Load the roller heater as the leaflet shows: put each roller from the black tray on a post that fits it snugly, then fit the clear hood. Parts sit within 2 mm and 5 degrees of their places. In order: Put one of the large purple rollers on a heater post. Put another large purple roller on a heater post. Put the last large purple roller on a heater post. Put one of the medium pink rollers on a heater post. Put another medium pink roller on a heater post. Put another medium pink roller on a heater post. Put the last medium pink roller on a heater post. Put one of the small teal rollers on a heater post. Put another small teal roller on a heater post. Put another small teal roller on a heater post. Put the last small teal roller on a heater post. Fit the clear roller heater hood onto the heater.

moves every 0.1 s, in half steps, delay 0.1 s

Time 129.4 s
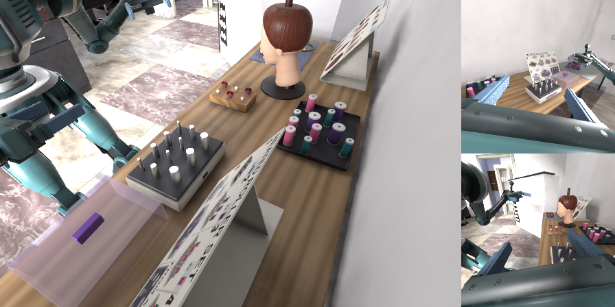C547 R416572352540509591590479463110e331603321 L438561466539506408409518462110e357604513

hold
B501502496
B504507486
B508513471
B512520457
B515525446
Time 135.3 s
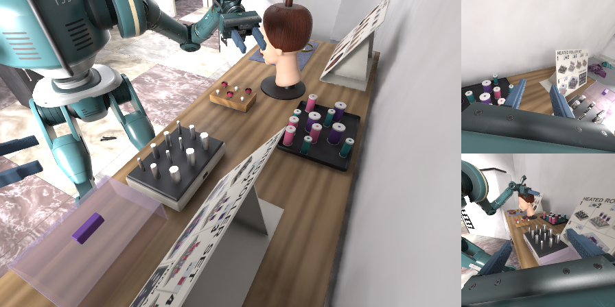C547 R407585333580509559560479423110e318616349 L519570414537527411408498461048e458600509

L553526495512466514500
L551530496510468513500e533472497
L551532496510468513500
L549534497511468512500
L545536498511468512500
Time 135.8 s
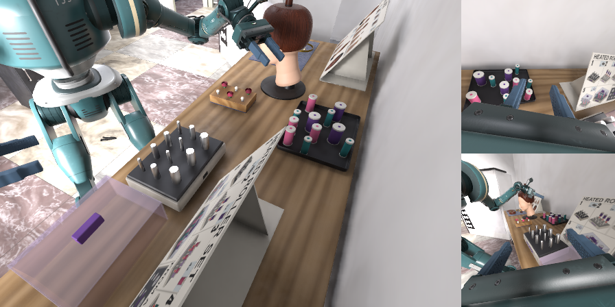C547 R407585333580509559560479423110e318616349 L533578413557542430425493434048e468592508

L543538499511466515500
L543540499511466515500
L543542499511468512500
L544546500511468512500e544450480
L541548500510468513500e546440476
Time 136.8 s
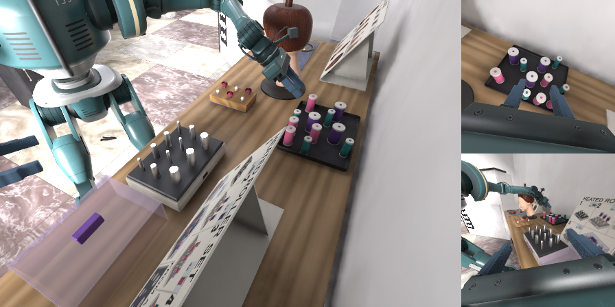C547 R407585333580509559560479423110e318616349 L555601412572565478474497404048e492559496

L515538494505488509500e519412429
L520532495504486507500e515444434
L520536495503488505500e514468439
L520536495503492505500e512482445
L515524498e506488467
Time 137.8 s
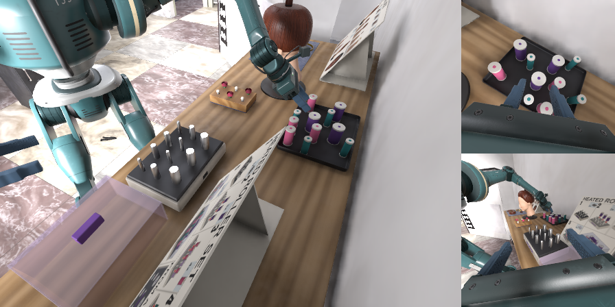C547 R407585333580509559560479423110e318616349 L562612411570571490486500401048e497533474

L538532490499500498500
L540544489
L529550495
L515546498500502500493
L504534500
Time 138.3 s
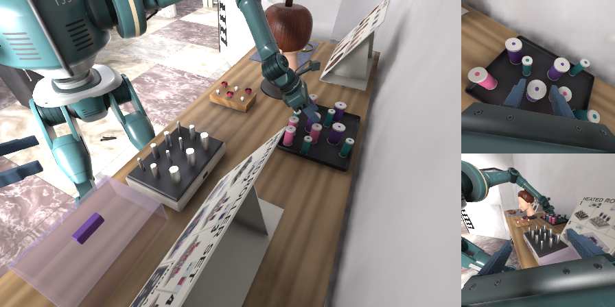C547 R407585333580509559560479423110e318616349 L571622409570570490486500401048e500537464

L502520499
L500510500
hold
hold
L500500500500500500488
hold
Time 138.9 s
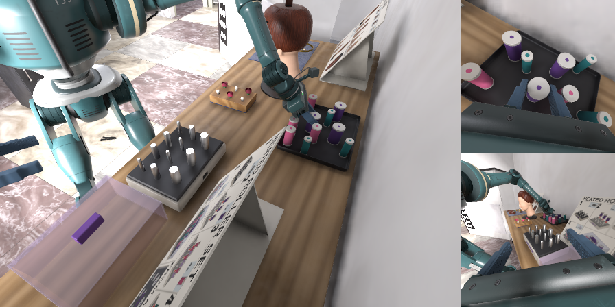C547 R407585333580509559560479423110e318616349 L572626409570570489486499401041e501539462

hold
hold
L500498500
L500482500500500500493
L500462500500500500504
L500434500
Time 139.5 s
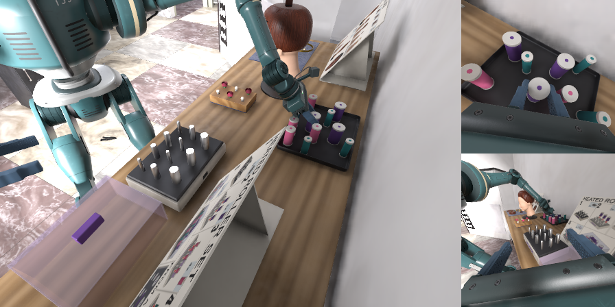C547 R407585333580509559560479423110e318616349 L572625409570570489485500401036e501539463

L497412499
L485404497500508500500
L472408495502518499500
L455422494500528500500e476486571
L438442492500532500500
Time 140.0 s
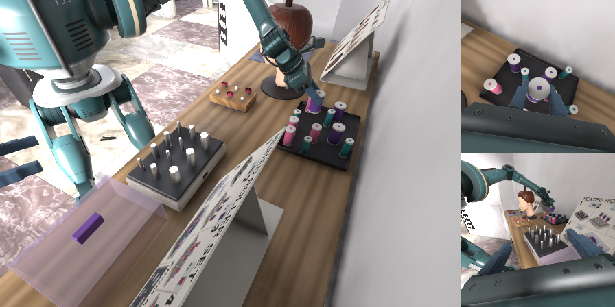C547 R407585333580509559560479423110e318616349 L569603408570570485479500402036e497531475

L425462490500534500500
L420478488501534502500
L417490488501534502500e478506547
L413496490500534500500e473476534
L410496492500534500500
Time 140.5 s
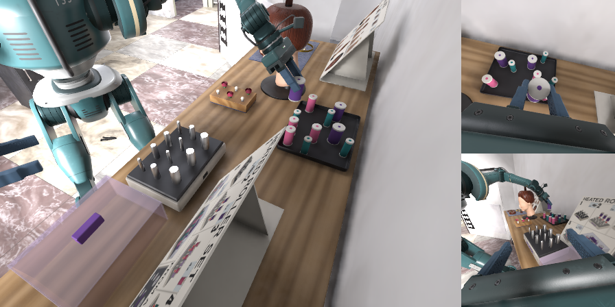C547 R407584333580509559560479423110e318616349 L549593405561570464450500414036e490533493

L408496493501530502500
L427498493501522502500
L450500497501514502500
L474500499
L493500500500502500500
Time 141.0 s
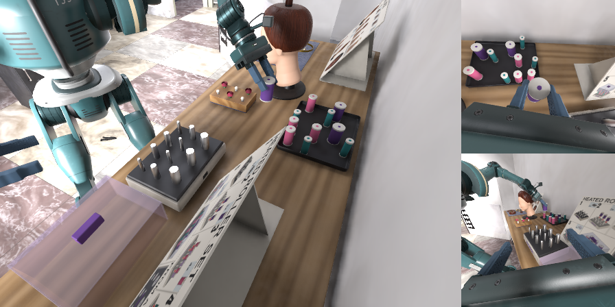C547 R407585333580509559560479423110e318616349 L528592403551571451430500428036e484525498

L500500500
hold
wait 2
L498502501
L498504504e500508504
L495506503e501518511
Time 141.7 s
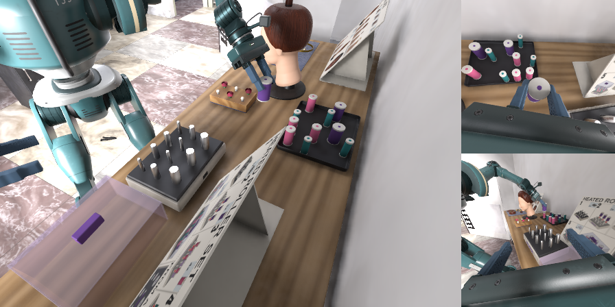C547 R407585333580509559560479423110e318616349 L527592403551571450430500429036e483525498

L490508503500502500500e502526515
L488510502e503532517
L483512498500504500500e504538516
L478514494500506500500e505544513
L472514488500508500500e507546508
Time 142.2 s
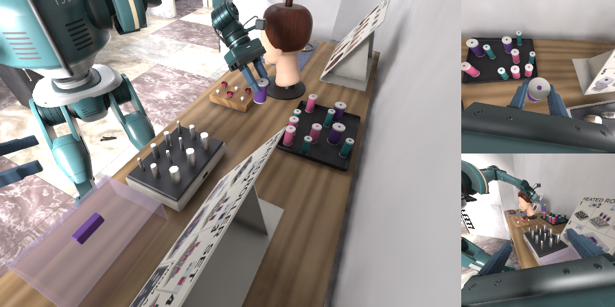C547 R407584333580509559560479423110e318616349 L524594404550571449429500430036e484532502

L468514481500510500500e509546504
L463512475500512500500e512550498
L456510467500516500500e515550494
L450508462500518500500e517544486
L446506457500520500500e520542482
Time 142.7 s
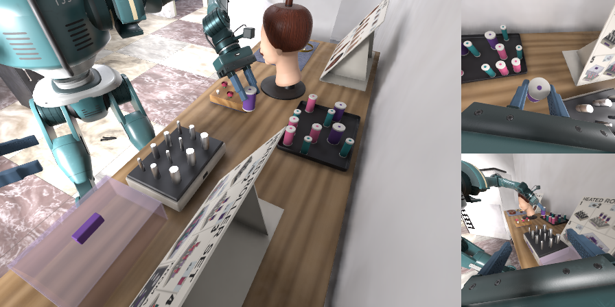C547 R407584333580509559560479423110e318616349 L515598398544570444422500438036e487545503

L446502457500522500500e519536477
L442496455498524501500e519528473
L442494455498526501500
L444494458500526500500
L447492464500526500500e516514472
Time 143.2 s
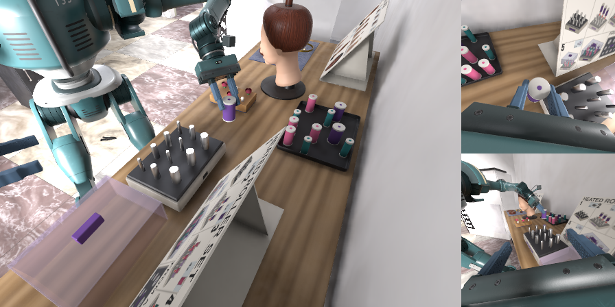C547 R407584333580509559560479423110e318616348 L499598386531570436410500456036e492554496

Re499496503 L447488468500524500500e515500473
Re500502500 L452488472500522500500e513494474
L455488473498522501500e513496474
L459488477500520500500e512494477
L469492486500514500500e509494483
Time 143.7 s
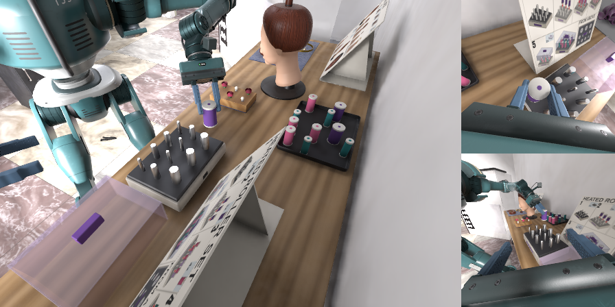C547 R407585333580509559560479423110e318616349 L486595378517570431403500476036e495555489

L479494491500510500500e506496490
L487496494500508500500e503498494
L491496496e502498496
Le502498499
L500500500
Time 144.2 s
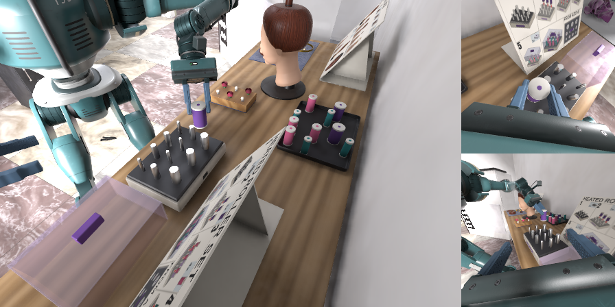C547 R407585333580509559560479423110e318616349 L481594375511571430401500485036e497554486

hold
hold
L496500484
L487502466
Re500502500 L479506438e524500424
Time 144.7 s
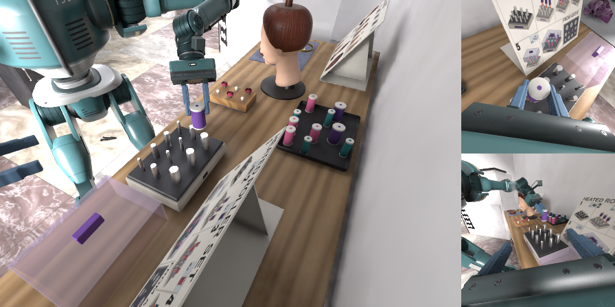C547 R407584333580509559560479423110e318616349 L480594373511570430401500485036e497554484

L472510424e525502407
L477522439497500499500e514506423
L487534468
L497528490
L499518498
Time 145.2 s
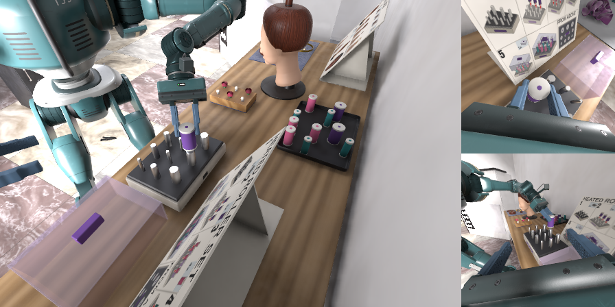C547 R407584333580509559560479423110e318616349 L475600359511570429401500485036e502556466

L500512500
L500508500
L500510500
L498514501
hold
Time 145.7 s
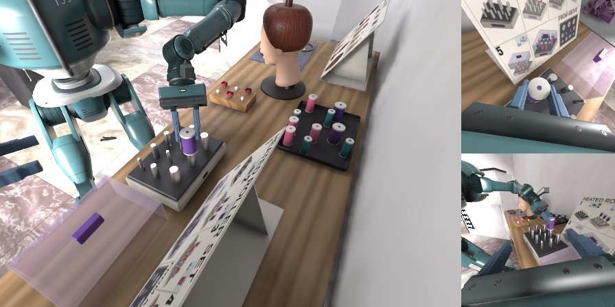C547 R407585333580509559560479423110e318616349 L475603359511570429401500485036e502557465

hold
hold
L503514501
L503530501
L503542501
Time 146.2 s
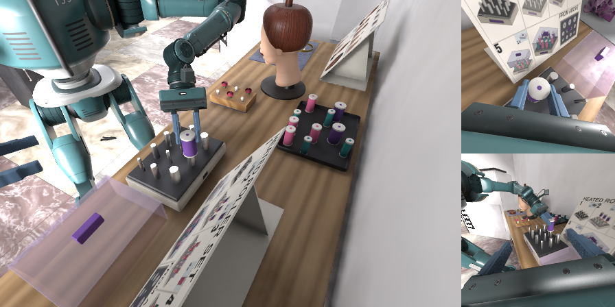C547 R407585333580509559560479423110e318616349 L474606359510570429401500485036e502558465

L501544502
L501534502
L501522502502500499513
L501512502
hold
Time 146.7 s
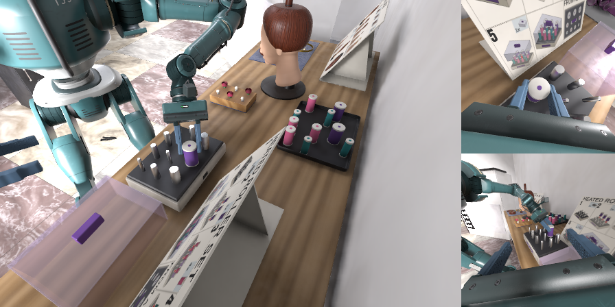C547 R407585333580509559560479423110e318616349 L475614359511570429401500486041e502562465

L500500500
hold
hold
L499472505
L505446513
L538444522500496500500
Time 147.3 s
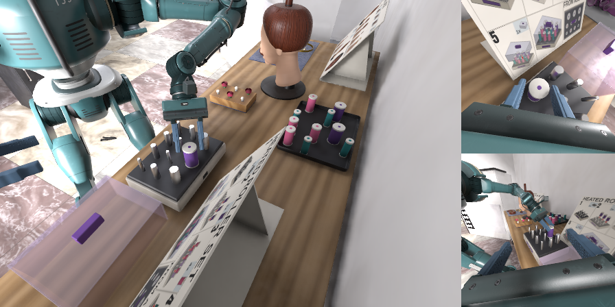C547 R407585333580509559560479423110e318616349 L475611360511570429401500485049e502562465

L577458525501492502500e492472555
L600478530500486500500e489478557
L607494531500478500500
L611502533500472500500
L611502533500470500500
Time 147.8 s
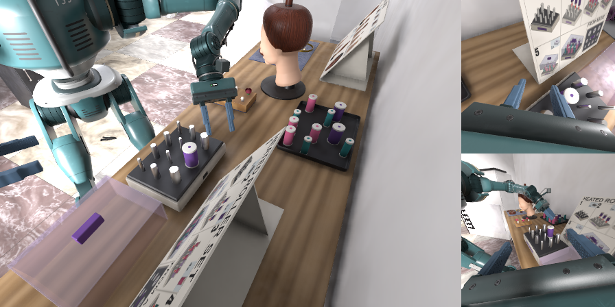C547 R407585333580509559560479423110e318616349 L498603368520570432404500472049e499556478

L611500533500468500500
L611502533500466500500
L612502535500464500500
L613502537499462498500
L613502537499462498500
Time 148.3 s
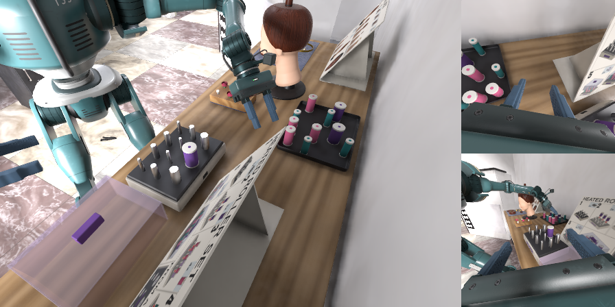C547 R407585333580509559560479423110e318616349 L528604377540570441417499444049e497556484

L612502535500464500500e506496490
L609500534502466499500e506494483
L610500536502466499500
L609508537500468500500
L606514536500470500500
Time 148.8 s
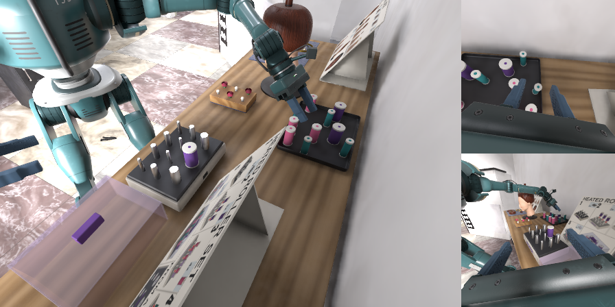C547 R407585333580509559560479423110e318616349 L559604387557570457440499420049e499556480

L600528535501474497500
L593542530501478497500
L570544522500488500500
L545536514500496500500
L522520506
